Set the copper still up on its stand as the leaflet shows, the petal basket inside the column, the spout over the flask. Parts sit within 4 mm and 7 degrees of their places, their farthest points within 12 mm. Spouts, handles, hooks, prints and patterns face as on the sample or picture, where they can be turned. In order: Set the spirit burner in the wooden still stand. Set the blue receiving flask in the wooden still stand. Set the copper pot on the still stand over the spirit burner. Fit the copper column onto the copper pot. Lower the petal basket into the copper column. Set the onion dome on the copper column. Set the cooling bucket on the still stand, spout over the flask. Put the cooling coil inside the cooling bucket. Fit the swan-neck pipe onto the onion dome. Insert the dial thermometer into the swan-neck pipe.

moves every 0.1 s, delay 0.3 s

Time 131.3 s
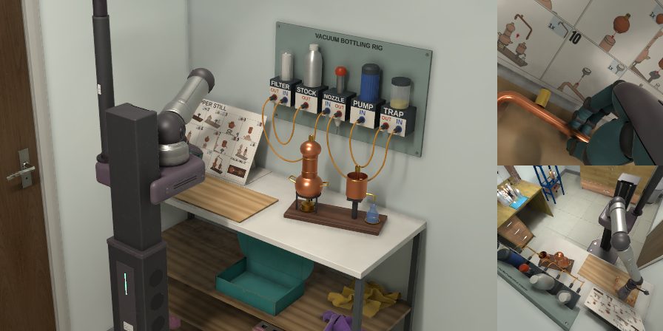C523 R443830996500600500572500569005t515536624i523557625m506555625r490541560l479540554e460712926

R477443469509500491500t499504499e482455487
R476445468509500490500
R477450468508500491500
R480459473507500492500m500499500
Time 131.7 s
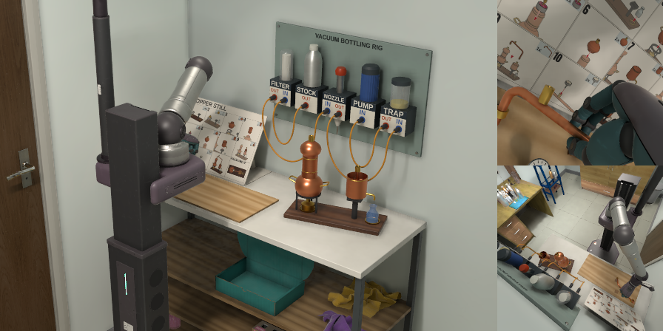C523 R439817992506600506572491569002t516538624i524557625m506553624r490542559l478541553e457701923

R484469479t501503499
R490480486
R495489491501500499500
Rm500498499
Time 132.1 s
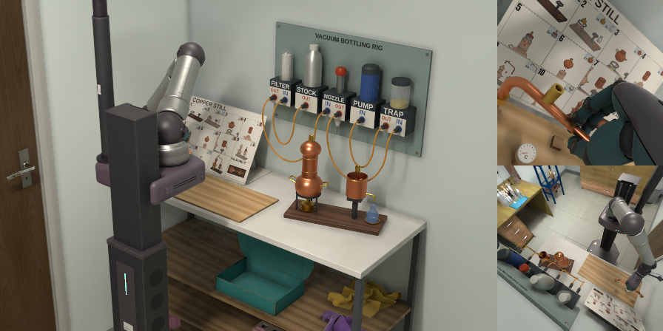C523 R432799982517597517570476567000t515539623i523555624m506553624r490542559l478541553e449686918

hold
Rm500499500
Ri499499500
R501497499t500504499i499498499
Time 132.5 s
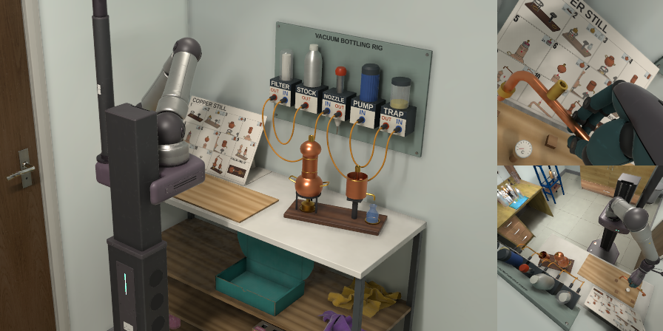C523 R430795979519597518570474567000t516539623i524555625m506553624r490542559l478541553e448684917

R504491497t500509497i499495498m500496498
R509483495t501513496i499494498m500494497r499501498l500500499
R519472489500499500500
R530463483500498500500t501512496i499495498m499494497r500501498l500500498e521467470
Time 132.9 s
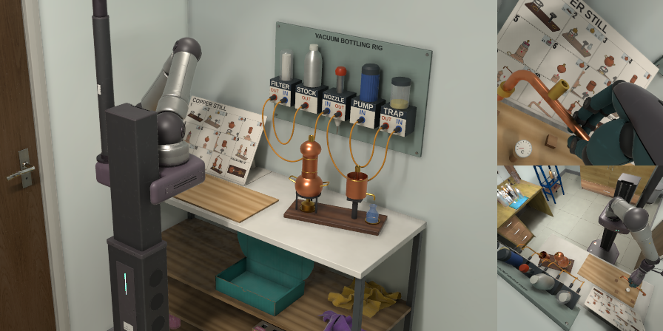C523 R430795979519597518570474567000t516539623i523555625m506553624r490542559l478541553e448684917

R540457478500497499500i499494498e526460460
R546455475500495499500m499494497
R550455474500495499500l500501500
R551456473500494500500i499494498r500500499
